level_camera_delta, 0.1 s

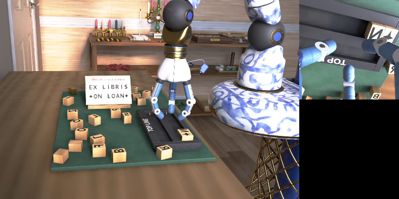R 70 299 796, 0 100 -2, -8 -2 -100, 41, tips 0 -29 146, 25 14 146, -25 14 146. Base. Camera 377, 1 32 95, 100 -5 0

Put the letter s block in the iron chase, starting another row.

R473496523506535499501t500501500i500500500m500500500 B500500500
